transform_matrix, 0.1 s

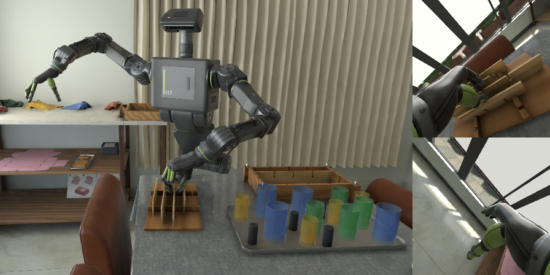R 356 -525 1007, 0 0 -100, 78 -63 0, 96, tips 15 -12 123, 21 106 124, 4 106 125, -13 107 122, -28 104 102. L 568 226 808, 9 -18 -98, -43 88 -20, 9, tips 15 -35 125, 23 -59 126, 6 -59 125, -10 -40 66, -22 -39 60. Base. Camera 1454 669 1219, -91 -35 -24, -37 93 4
right matrix: 0.625 0.780 0.001 0.356 0.780 -0.625 0.000 -0.525 0.000 0.001 -1.000 1.007; gripper: 0.096; thumb: 0.015 -0.012 0.123; index: 0.021 0.106 0.124; middle: 0.004 0.106 0.125; ring: -0.013 0.107 0.122; little: -0.028 0.104 0.102
left matrix: -0.899 -0.427 0.092 0.568 -0.437 0.881 -0.183 0.226 -0.003 -0.205 -0.979 0.808; gripper: 0.009; thumb: 0.015 -0.035 0.125; index: 0.023 -0.059 0.126; middle: 0.006 -0.059 0.125; ring: -0.010 -0.040 0.066; little: -0.022 -0.039 0.060
base: 0.000 0.000 0.000

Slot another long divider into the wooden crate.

right matrix: 0.625 0.780 0.001 0.356 0.780 -0.625 -0.001 -0.525 0.000 0.002 -1.000 1.007
left gripper: 0.000; thumb: 0.016 -0.044 0.122; index: 0.022 -0.055 0.124; middle: 0.005 -0.055 0.123; little: -0.021 -0.039 0.060
